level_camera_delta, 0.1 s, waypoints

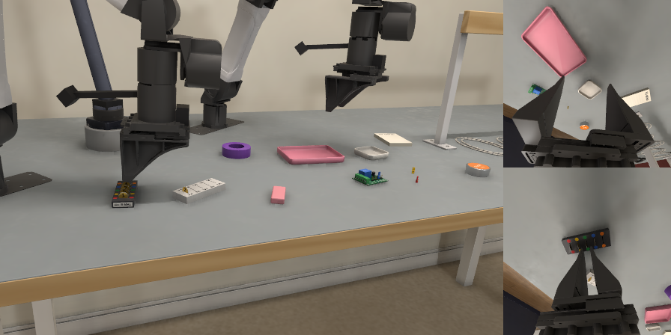R -184 241 635, -3 100 -1, -14 0 99, 12. L 194 171 944, 0 100 -1, 51 1 86, 75. Camera 281, 2 33 94, 100 -5 0

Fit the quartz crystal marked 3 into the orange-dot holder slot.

R540491501500540499499 L500500500
